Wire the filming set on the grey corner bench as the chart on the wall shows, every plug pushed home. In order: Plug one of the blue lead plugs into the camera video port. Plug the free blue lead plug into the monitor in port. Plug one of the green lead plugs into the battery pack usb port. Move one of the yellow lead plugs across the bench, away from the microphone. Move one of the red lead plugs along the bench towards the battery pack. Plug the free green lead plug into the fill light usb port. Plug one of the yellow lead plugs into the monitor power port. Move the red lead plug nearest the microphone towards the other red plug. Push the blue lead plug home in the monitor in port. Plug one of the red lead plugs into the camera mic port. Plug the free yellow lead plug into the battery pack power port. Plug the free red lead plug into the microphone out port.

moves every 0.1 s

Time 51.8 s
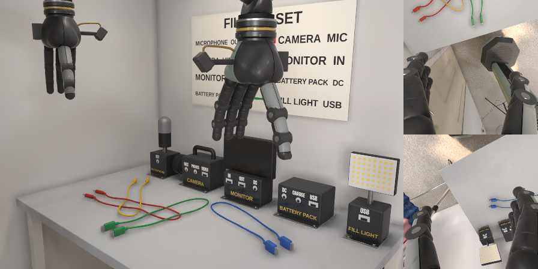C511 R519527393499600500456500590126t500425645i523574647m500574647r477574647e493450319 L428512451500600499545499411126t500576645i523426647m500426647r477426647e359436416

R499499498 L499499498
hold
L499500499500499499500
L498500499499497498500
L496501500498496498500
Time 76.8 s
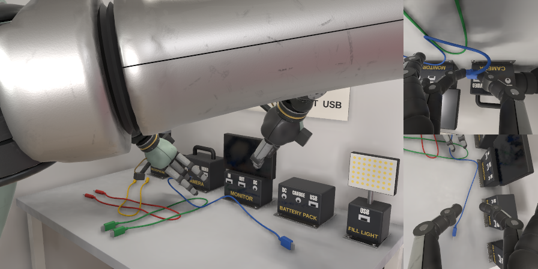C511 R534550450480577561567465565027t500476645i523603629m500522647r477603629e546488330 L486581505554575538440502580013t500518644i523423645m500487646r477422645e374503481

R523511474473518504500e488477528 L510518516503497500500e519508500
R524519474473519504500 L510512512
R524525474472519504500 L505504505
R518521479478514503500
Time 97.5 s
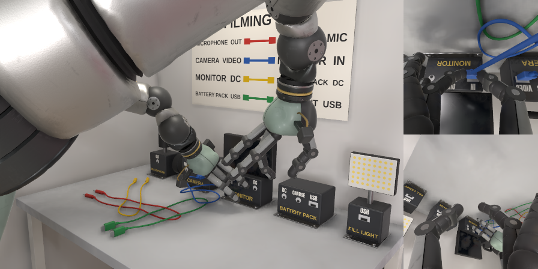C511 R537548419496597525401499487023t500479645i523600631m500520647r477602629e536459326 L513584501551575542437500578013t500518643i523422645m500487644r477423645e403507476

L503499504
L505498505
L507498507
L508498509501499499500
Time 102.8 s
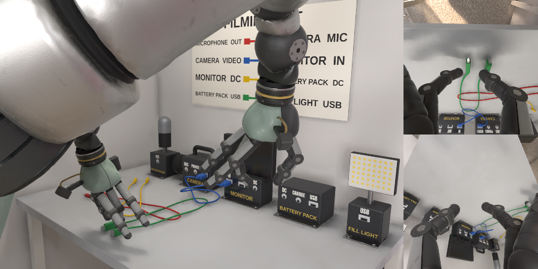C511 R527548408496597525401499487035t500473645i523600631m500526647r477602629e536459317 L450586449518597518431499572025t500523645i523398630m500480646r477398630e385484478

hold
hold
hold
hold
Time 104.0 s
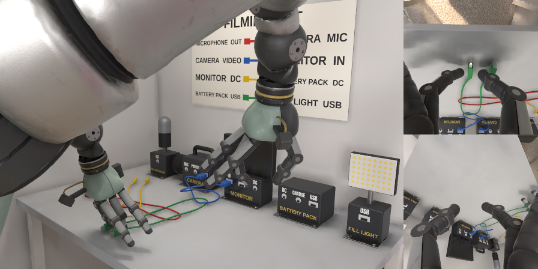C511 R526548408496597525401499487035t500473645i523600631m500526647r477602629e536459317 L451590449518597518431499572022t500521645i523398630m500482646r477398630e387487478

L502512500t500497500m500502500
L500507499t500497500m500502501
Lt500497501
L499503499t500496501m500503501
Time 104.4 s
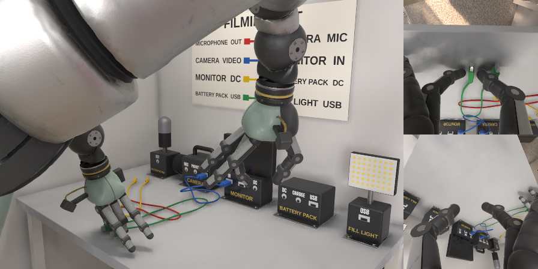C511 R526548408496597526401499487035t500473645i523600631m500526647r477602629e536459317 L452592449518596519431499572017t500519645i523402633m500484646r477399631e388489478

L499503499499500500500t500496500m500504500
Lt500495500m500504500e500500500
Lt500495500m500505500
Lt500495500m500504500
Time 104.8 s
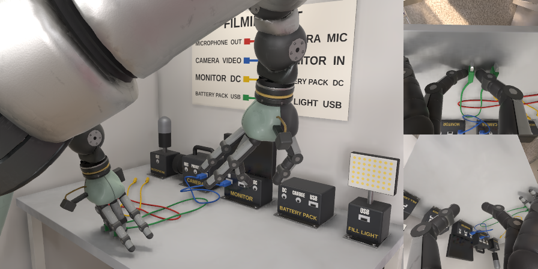C511 R526548408496597525401499487035t500473645i523600631m500526647r477602629e536459317 L451592450518597519431499572010t500517645i523402633m500489646r477399631e388488478

Lt500495500m500505500
Lt500494500m500505500
Lm500501500
Lt500490496i500497497m500514494r500500499
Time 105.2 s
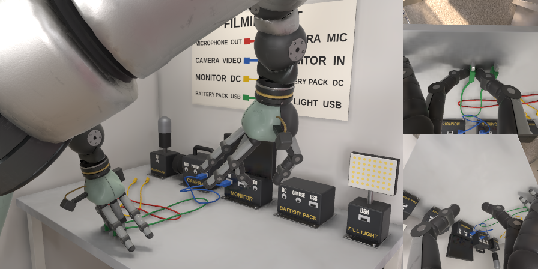C511 R526548408496597525401499487035t500473645i523600631m500526647r477602629e536459317 L451592450518597519431499572006t500515646i523402633m500491647r477399631e389488478

Lt500480490i500499500m500527483r500503502
Lt500473484i500503502m500537473r500505504
Lt500475486i500505504m500536475r500506504
Lt500475486i500506505r500504503
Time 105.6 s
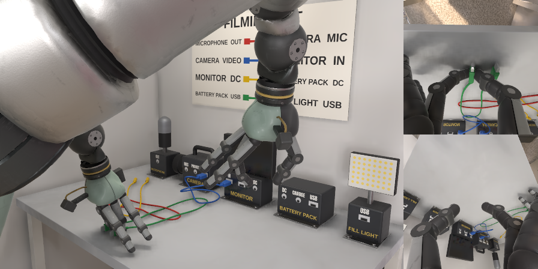C511 R526548408496597525401499487035t500473645i523600631m500526647r477602629e536459317 L452592450518597519431499572002t500513644i523405636m500493646r477409639e389488478

Li500507505m500536475r500503502
Li500505503
hold
Li500504502r500498499
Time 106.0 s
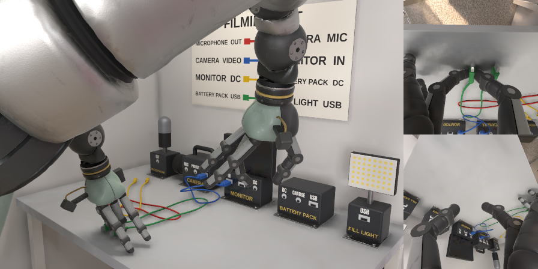C511 R526548408496597525401499487035t500473645i523600631m500526647r477602629e536459317 L452592450518597519431499572002t500513644i523411640m500493646r477413642e388488478

L499501499i500506503
L500493498
L502484498501501499500t500476487i500506503
L508478497505506497500t500481491i500506503m500530481r500501500
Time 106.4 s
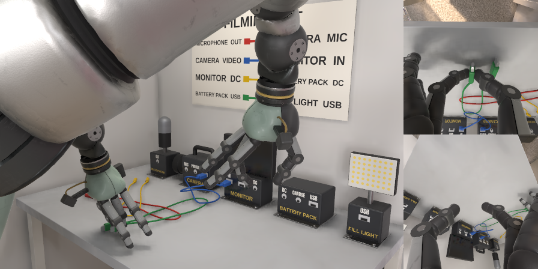C511 R527548408496597525401499487035t500473645i523600631m500526647r477602629e536459317 L453588449520596519432499573002t500513644i523418643m500493646r477411640e388486478

L515477494508511495500t500486494i500507503m500522488r500502501
L524479491513516493500t500489496m500518491r500502501
L530482490516520491500r500504502e527489491
L533483489517522490500
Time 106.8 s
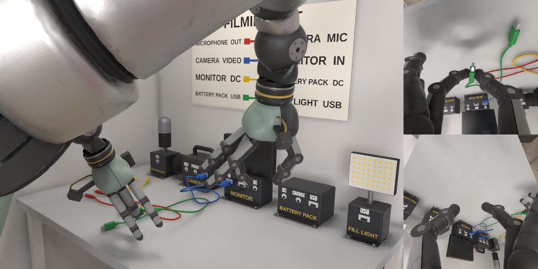C511 R527548408496597525401499487035t500473645i523600631m500526647r477602629e536459317 L464580446537588530452490587003t500514645i523424645m500493646r477415642e396481475

L533482489518523490500
L534482489518524489500i500499500r500504502
L533483490517523490500t500485494m500522488
L533483490518523490500t500483492m500526485e501507502
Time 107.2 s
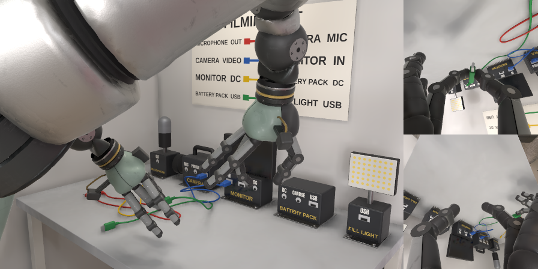C511 R527548408496597525401499487035t500473645i523600631m500526647r477602629e536459317 L480572441561572534482471594003t500513645i523423645m500493646r477419644e403481473

L533483489518523489500t500480490m500529482r500502501e490510506
L530485489516521490500t500478489m500532479e481510508
L526486491514519491500t500476487m500535475e477510509
L526485492513518492500t500475486m500537474r500501500e476511509
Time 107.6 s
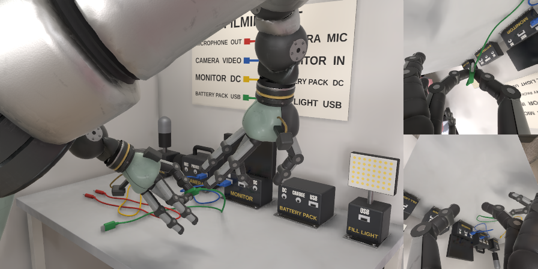C511 R527548408496597525401499487035t500473645i523600631m500526647r477602629e536459317 L494566437579555528504450586002t500513644i523423645m500493646r477420644e399484475

L526485492513518492500e482510507
R499499500 L527485492514519491500t500476487r500501500
R506490506503499507500 L531483492515522490500e489521506
R514477513506498515500 L534481492516523489500e490531507
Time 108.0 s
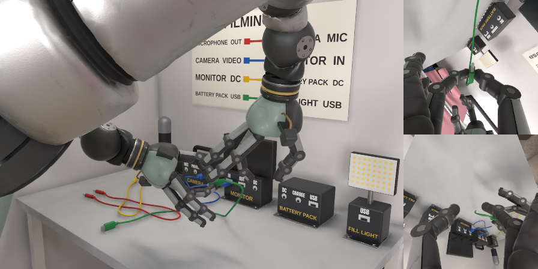C511 R528545410489595528401493486035t500473645i523600631m500526647r477602629e537459316 L507559434591539513520431570002t500513644i523423645m500493646r477421645e394489477

R519470519509498521500 L536481492518524488500e495531505
R519471522510497522500 L536481492518524488500
R510489521507498517500 L536481492518525489500
R498508518504499509500 L533482492517524490500
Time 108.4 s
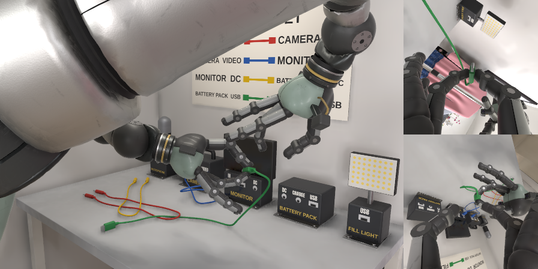C511 R534538420463585538407468481035t500473645i523600631m500526647r477602629e540466315 L523551430596524488527412540002t500513644i523423645m500493646r477421645e396495478

R493512511 L520488495511516493500e509504498
R495504504501500501500 L506494498e502506500
Lt500478488m500535476r500501501e502503499
Lt500483492i500502500m500528483r500503501
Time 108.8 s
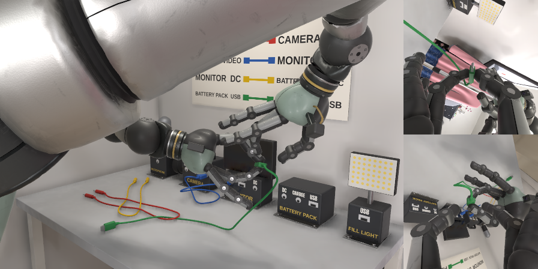C511 R532540422462584539408467480035t500473645i523600631m500526647r477602629e541468317 L527549429596521481526409532002t500513644i523423645m500493646r477421645e398496477

Lt500489496i500503501m500519490r500504502
R500500500 Lt500490496i500501500r500502501
Li500499500
R499500500 Lt500489495r500499499
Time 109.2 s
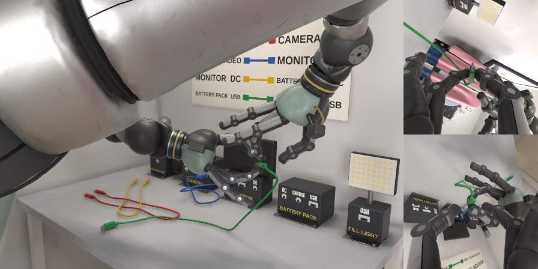C511 R533540422462584539408467480035t500473645i523600631m500526647r477602629e541468317 L527549429596521481526409532003t500514645i523424646m500493646r477424646e398496477

hold
hold
hold
R495506503501498500500t500502500i500502498m500498500
R492513507502496500500t500504499m500492498r500499501
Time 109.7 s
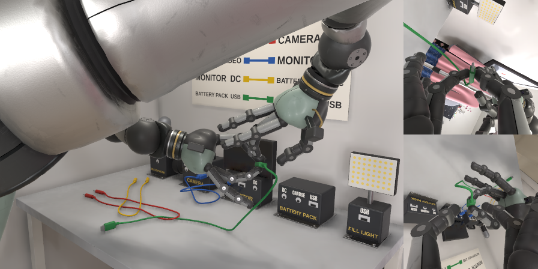C511 R532541422461584539408467479035t500473645i523600631m500525647r477602629e541469318 L527549429596521481526409532003t500514645i523423646m500493646r477423645e398496477

R492513507t500501500m500498500r500501500
R494509505501499500500m500499500
R495504501t500509498i500501499m500487496r500497503
Rt500500501i500503497m500500501r500499500
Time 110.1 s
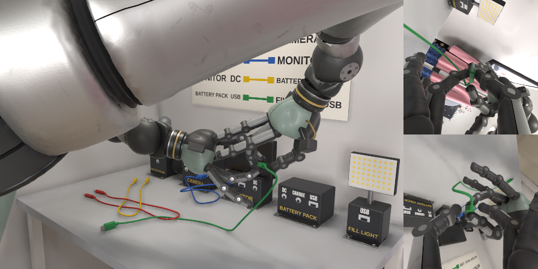C511 R530546425460583539409467476027t500475644i523599632m500520646r477602630e542471320 L527549429596521481526409532003t500514645i523423646m500493646r477423645e398496477

Rt500502500i500503497m500498500
R499499500t500499501m500503502
Rt500503501m500497501
Rt500504501
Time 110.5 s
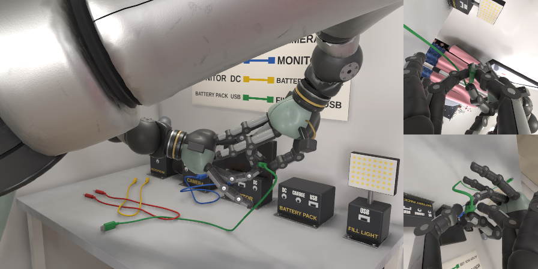C511 R530546425460583539409467476021t500478645i523599633m500517647r477598633e542471320 L527549429596521481526409532003t500514645i523423646m500493646r477423645e398496477

Rt500504500m500495500
Rt500505500m500494500
Rt500506500m500494500
Rm500500499
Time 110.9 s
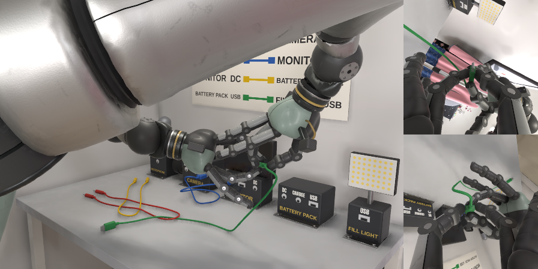C511 R530546425460583539409467476014t500482646i523599633m500514648r477598633e542471320 L527549429596521481526409532003t500514645i523423646m500493646r477423645e398496477

Rt500505498m500490496r500504496
Rt500515493i500501499m500475487r500501499
Rt500523487i500498502m500462477r500498501
Rt500525486i500495504m500461475r500496503
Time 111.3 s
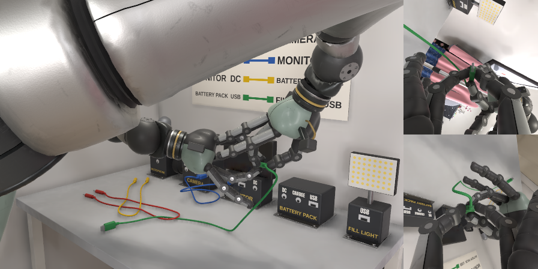C511 R530546425460583539409467476011t500484645i523597634m500513646r477596635e542471320 L527549429596521481526409532003t500514645i523423646m500493646r477423645e398496477

Rt500525486i500494504r500496503
Rt500525487i500494504r500497502
R499499499i500494504m500461475
Ri500493504r500499500
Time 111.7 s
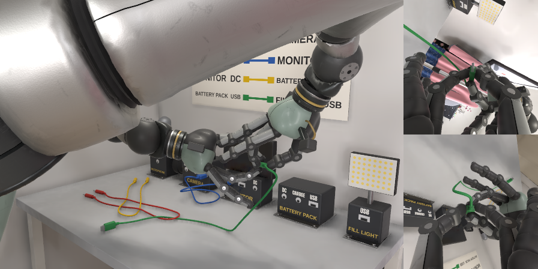C511 R530546425460583539409467476010t500485644i523590639m500513646r477588641e542471320 L527549429596521481526409532003t500514645i523423646m500493646r477423645e398496477

hold
Ri500495503
Ri500495503
hold
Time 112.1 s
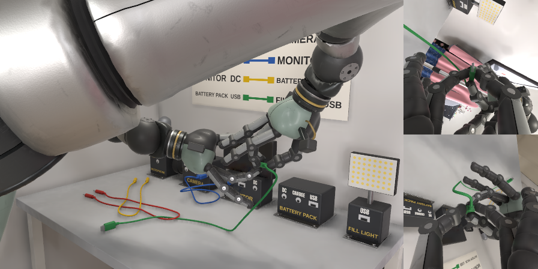C511 R530546425460583539409467476010t500485644i523583643m500513646r477584643e542471320 L527549429596521481526409532003t500514645i523423646m500493646r477423645e398496477

R498498499
hold
Lt500487495i500499499m500521489r500499500
Lt500484493m500524486
Lt500482491m500528483
Lt500479490m500531480
Lt500489496m500517492
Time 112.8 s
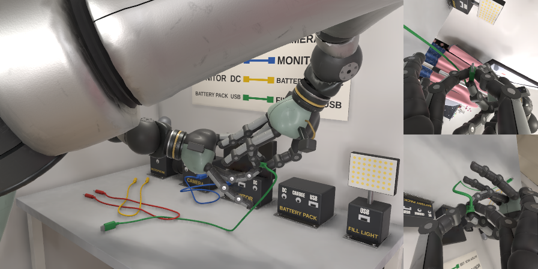C511 R529546425460583539409467476010t500485644i523581644m500512646r477584643e542471320 L527549429596521481526409532003t500513644i523423645m500493646r477422645e398496477

Lt500501500m500500501
Li500501500m500499500
Lt500501500
Lt500501500m500500499
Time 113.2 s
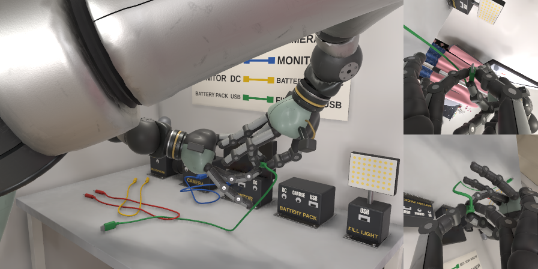C511 R529546425460583539409467476010t500485644i523581644m500512646r477584643e542471320 L527549429596521481526409532007t500515645i523424645m500491647r477422645e398496477

Lm500499500
R499498499 Lt500505500i500498500m500495500r500498499
Lt500508500i500486494m500490500r500487493
R499499499 Lt500508500i500485492m500492500r500486492
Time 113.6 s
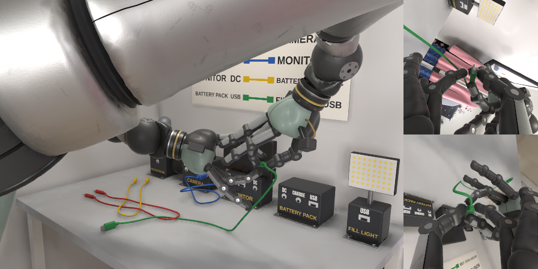C511 R529546425460583539409467476010t500485644i523581644m500513646r477584643e542471320 L527549429596521481526409532018t500521645i523416642m500485646r477416642e398496477

Lt500503500i500482488r500486492
Lt500499500r500488491
Lt500497500i500490493r500489492
Li500494496r500492494
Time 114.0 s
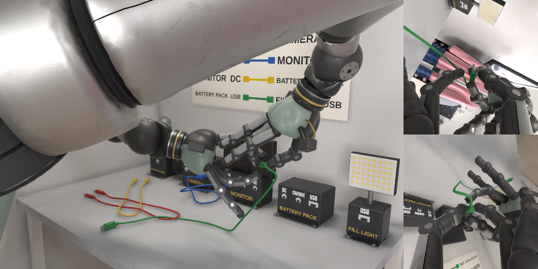C511 R529546425460583539409467476010t500485644i523581644m500513646r477584643e542471320 L527549429596521481526409532022t500521645i523400631m500482647r477400632e398496477

Li500496497r500495496
L494498500
L485496502
L475495505499499501500
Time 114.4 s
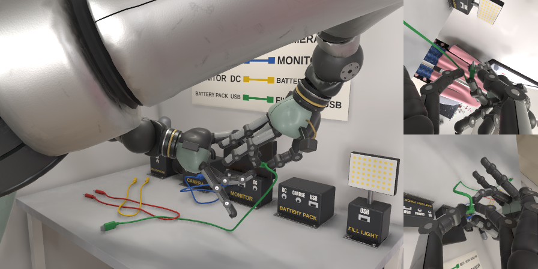C511 R530546424460583539409467476010t500485644i523581644m500513646r477584643e542471320 L523548430596521481526409532021t500520645i523398630m500482647r477399631e396495478

L468494508497497503500r500498498
L465495511493492508500e462496506
L466497515490488513500
L467499518488485517500
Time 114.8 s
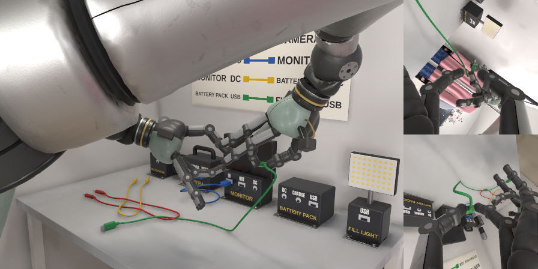C511 R529546425460583539409467476010t500485644i523581644m500513646r477584643e542471320 L508547436594533491534418546021t500520645i523398629m500482647r477399631e380492480

L467499519486483519500
R503507503501505498500 L467499520485481520500
R509519510503515494500 L467499521486481521500
R514530515505522490500 L468499521486481521500e496463489
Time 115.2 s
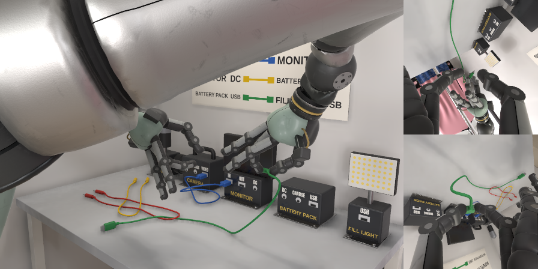C511 R533551428471584546404473489010t500485644i523581644m500513646r477584643e543473319 L494547446581559504539442571021t500520645i523398629m500482647r477399631e372480477

R517535518506527488500 L467499522485481521500e497466488
R518537520507528488500 L468500522485481521500
R518538521507529487500e502515522 L467500523485481521500
R518538521506528487500e499514534 L467500523486481521500
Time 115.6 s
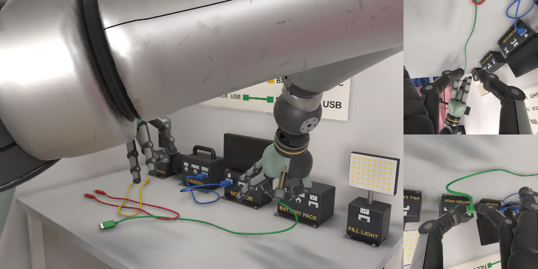C511 R540566436503582557403488523010t500485644i523581644m500513646r477584643e545480324 L481548454561579507531468589021t500520645i523398629m500482647r477399631e369468473

R517536521506526488500e497518540 L468500523486481521500
R517534521506522490500e495521541 L468500522485481521500
R517530519504516492500e493520538 L468500522485481521500
R517524518502510495500e493518531 L475499517488485516500
